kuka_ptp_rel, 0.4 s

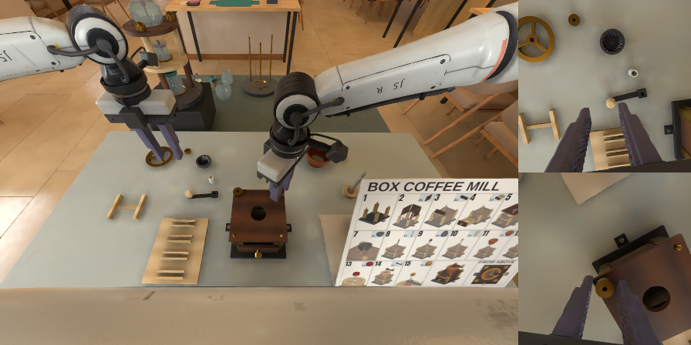R joints 108 20 -113 111 -79 69 32, 380 -54 124, 0 0 -100, -79 61 0, 33. L joints 103 49 -101 103 -82 87 -128, 461 234 178, 0 0 -100, -1 -100 0, 38. Torso joints 398. Base. Head 0 54. Camera 143 0 537, 58 0 -81, 0 -100 0

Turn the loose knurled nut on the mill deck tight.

R: PTP_REL {A1 -2.49, A2 0.99, A3 2.62, A4 0.22, A5 -2.18, A6 2.38, A7 -47.22}
L: PTP_REL {A1 -0.07, A2 -0.01, A3 -0.04, A4 0.01, A5 -0.07, A6 -0.08, A7 0.02}
